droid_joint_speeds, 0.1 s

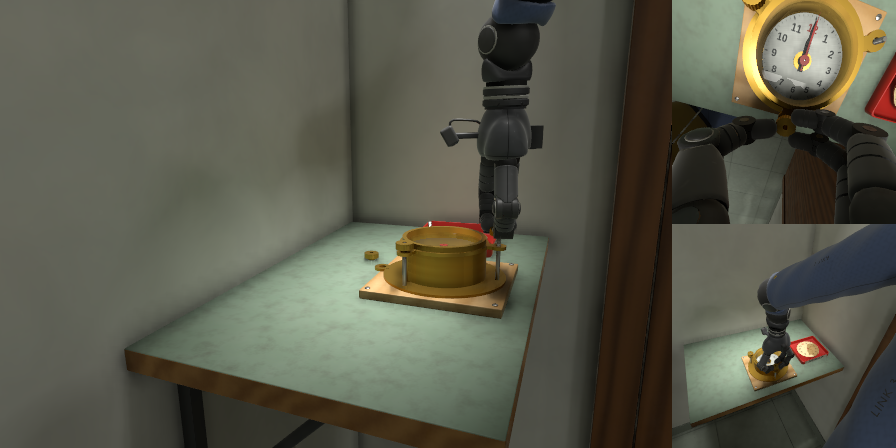R joints 144 19 -135 122 -45 31 -143, 625 -71 89, 0 0 -100, 85 -52 0, 14, tips 0 -20 158, 15 17 160, -15 16 160. Torso joints 449. Base. Camera 41 374 279, 92 -31 -23, -33 -94 -3

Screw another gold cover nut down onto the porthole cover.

[-0.10, 0.08, 0.12, 0.00, -0.16, -0.05, -0.04, 1.00, 0.000, 0.000, 0.000, 0.000, 0.000, 0.000, 0.000, 0.000, 0.000, 0.000, 0.000, 0.000, 0.00]
